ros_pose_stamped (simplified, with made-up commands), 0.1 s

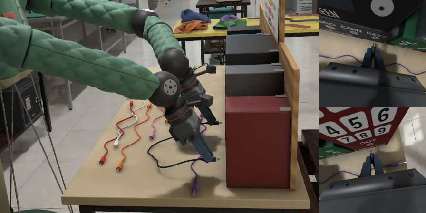R 877 -531 61, 50 0 -87, 0 -100 0, 11. L 875 -271 60, 50 0 -86, 0 -100 0, 11. Base. Camera 946 -1605 567, -16 93 -32, 99 15 -7
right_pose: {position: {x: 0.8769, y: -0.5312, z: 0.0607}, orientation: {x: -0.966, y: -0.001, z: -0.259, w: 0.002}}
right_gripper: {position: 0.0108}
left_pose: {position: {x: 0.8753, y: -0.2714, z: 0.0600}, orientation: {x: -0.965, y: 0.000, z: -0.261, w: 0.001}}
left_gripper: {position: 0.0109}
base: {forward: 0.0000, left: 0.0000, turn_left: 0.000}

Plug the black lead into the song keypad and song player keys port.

right_pose: {position: {x: 0.8800, y: -0.5316, z: 0.0602}, orientation: {x: -0.966, y: -0.004, z: -0.258, w: 0.002}}
right_gripper: {position: 0.0000}
left_pose: {position: {x: 0.8785, y: -0.2721, z: 0.0602}, orientation: {x: -0.965, y: 0.002, z: -0.260, w: 0.001}}
left_gripper: {position: 0.0000}
base: {forward: -0.0001, left: 0.0000, turn_left: -0.001}
